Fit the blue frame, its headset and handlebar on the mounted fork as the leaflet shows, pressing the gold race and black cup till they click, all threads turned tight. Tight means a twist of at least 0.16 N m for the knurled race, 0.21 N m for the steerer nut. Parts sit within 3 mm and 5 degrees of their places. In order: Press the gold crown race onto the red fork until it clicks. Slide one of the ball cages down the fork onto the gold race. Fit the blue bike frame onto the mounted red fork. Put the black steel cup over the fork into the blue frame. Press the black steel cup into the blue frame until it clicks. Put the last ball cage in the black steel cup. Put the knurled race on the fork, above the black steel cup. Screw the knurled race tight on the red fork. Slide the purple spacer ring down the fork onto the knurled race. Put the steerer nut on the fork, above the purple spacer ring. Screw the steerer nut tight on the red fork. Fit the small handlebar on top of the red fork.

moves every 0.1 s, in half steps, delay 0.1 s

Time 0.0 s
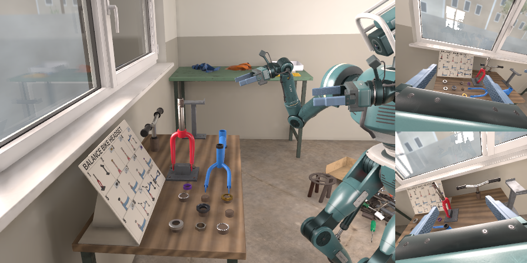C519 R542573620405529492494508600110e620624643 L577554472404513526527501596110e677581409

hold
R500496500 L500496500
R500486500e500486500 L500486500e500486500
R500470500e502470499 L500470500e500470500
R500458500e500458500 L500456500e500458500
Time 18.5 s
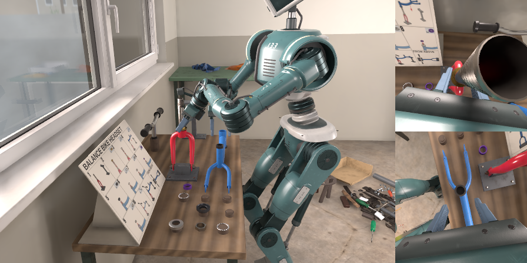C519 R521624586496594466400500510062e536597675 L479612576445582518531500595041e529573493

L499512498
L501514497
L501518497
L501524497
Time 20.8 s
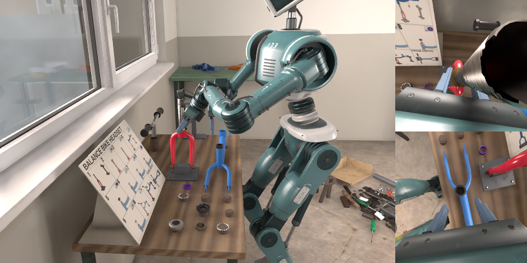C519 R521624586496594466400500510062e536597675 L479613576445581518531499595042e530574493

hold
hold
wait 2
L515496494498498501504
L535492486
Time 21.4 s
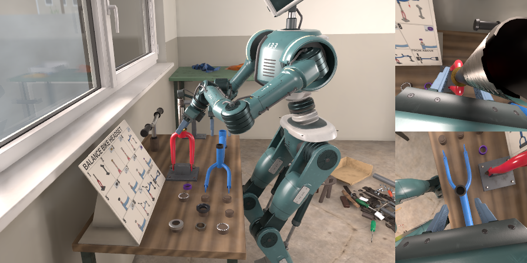C519 R521624586496594466400500510062e536597675 L479613576445582518531499595053e530574493

L562492478
L579494471
L572510453500496500500
L550528435500490500500
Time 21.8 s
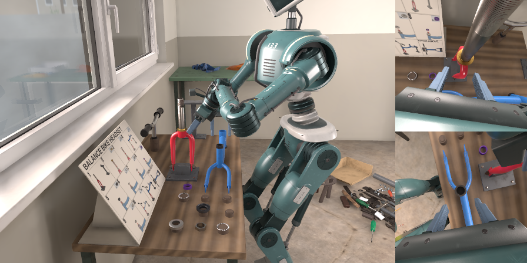C519 R521624586496594466400500510062e536597675 L492612570444581517530500596057e533574487

L517546422498486501500
L492556419498484501500
L480560416499482503500
L477562414501482502500
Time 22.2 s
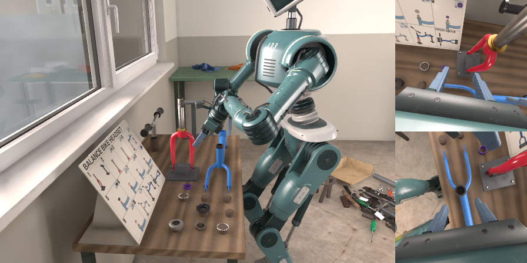C519 R521624586496594466400500510062e536597675 L495622554442581511519500598057e544576476

L478560416501482502500
L477560414499482503500
L478558416499482503500
L480556422498484501500
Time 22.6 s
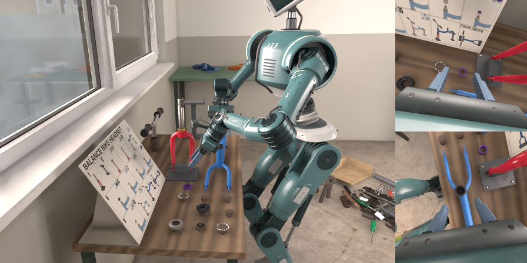C519 R521624586496594466401500510062e536597675 L490635536440580503507501600057e554576468

L483548434500486500500
L485538446501488502500
L492526462501492502500
L495516476500494500500
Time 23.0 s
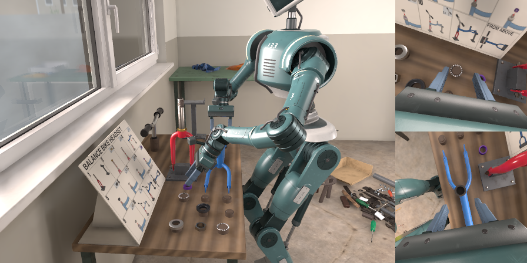C519 R521624586496594466400500510062e536597675 L487644523440580498497500600057e560577465

L496508489
hold
L500500500
hold
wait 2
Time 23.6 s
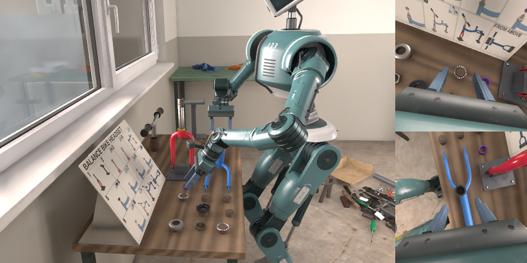C519 R521624586496594466400500510062e536597675 L486646521440580497495500600057e561577464

hold
L496512501
L492526501
L488540503500502500500
L484544504
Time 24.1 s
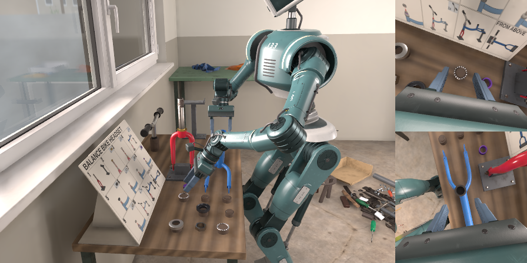C519 R521624586496594466400500510062e536597675 L485650521440580497495501600057e560578465

L486538501
L487530501
L491524499
L494518500
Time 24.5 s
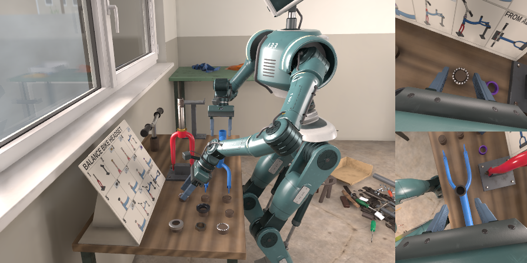C519 R521624586496594466400500510062e536597675 L482657521440580497496501600057e559582468

hold
L498502501
hold
hold
L500500500500500500460
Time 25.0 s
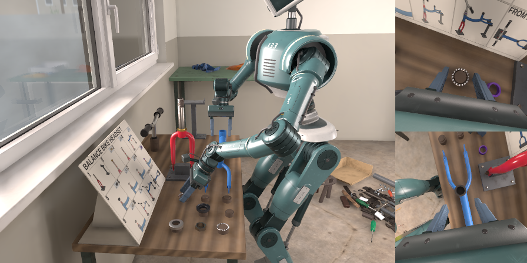C519 R521624586496594466400500510062e536597675 L482659521440580497496501600057e558583470

L500500500500500500460
L500500500500500500460
L500500500500500500460
L500500500500500500490
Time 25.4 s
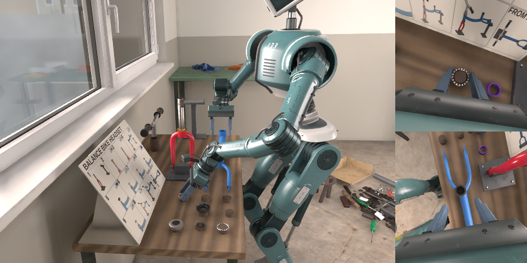C519 R521624586496594466400500510062e536597675 L482659521440580497496501600040e558583470

L499500498500500500490
L499500498500500500490
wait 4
L501480502500502500500
L501454504500504500500
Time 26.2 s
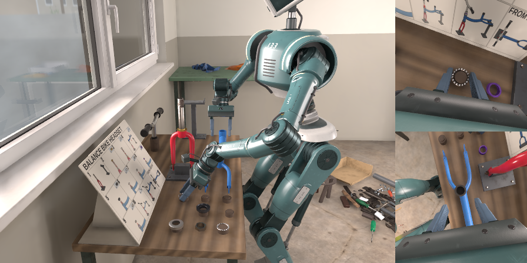C519 R521624586496594466400500510062e536597675 L481659521440580497496501600039e558583470

L500426511500508500500
L499406520500510500500
L497396531500510500500
L499394541500510500500
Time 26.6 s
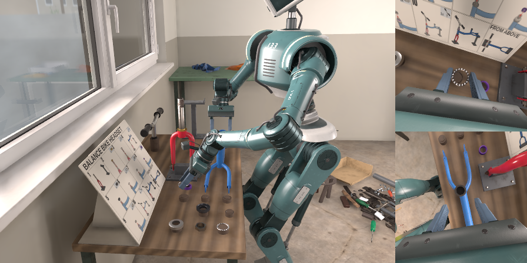C519 R521624586496594466400500510062e536597675 L482645523440580500501501600039e558576466

L499396546500510500500
L499398546500510500500
L497398546502510499500
L497396546502510499500
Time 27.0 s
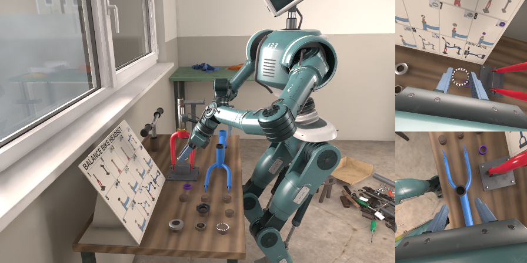C519 R521624586496594466400500510062e536597675 L481622532440580504508501600039e552569465

L497396546500510500500
L499396546500512500500
L499398546500512500500
L498398544500510500500
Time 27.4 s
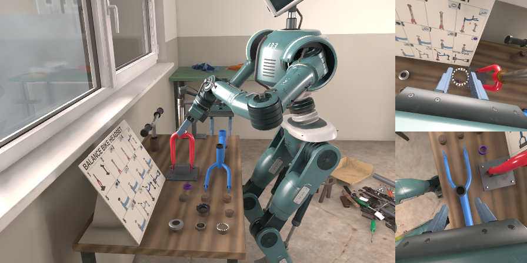C519 R521624586496594466400500510062e536597675 L481600542440580509516500599039e544561468

L497398548500510500500
L498402555500510500500
L497426574500512500500
L496454589500512500500
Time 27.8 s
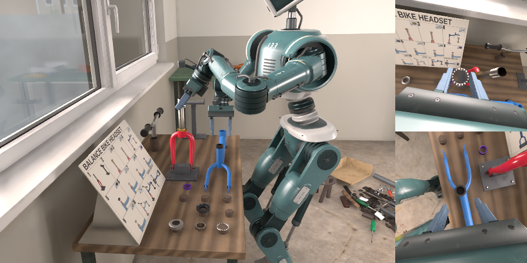C519 R521624586496594466400500510062e536597675 L480579552441580513523501597039e535551474

L495478590501510502500
L496496577503506501500
L498502555502504499500
L499502535500504500500
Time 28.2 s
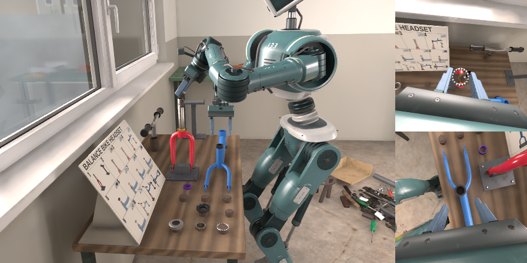C519 R521624586496594466400500510062e536597675 L480573570442580517530501596039e524548488

L498502518
hold
hold
hold
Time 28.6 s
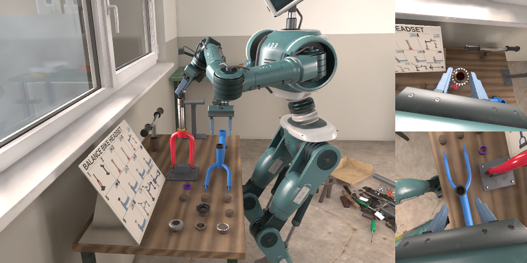C519 R521624586496594466400500510062e536597675 L479573575442580518531501595039e522548492

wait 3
L497512503
L496522506
L495526504
L498522501
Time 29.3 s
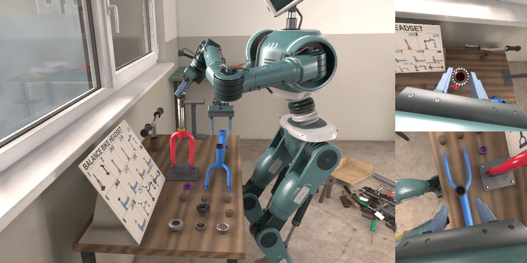C519 R521624586496594466400500510062e536597675 L479575575442580518531501595039e522549492

L500518500
L500518500
L500528500
L500542500
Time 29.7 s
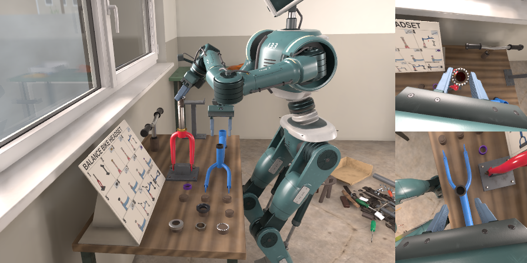C519 R521624586496594466400500510062e536597675 L479580576442580519531501595039e522551492

L500560500
L500574500
L500580500
L500578500
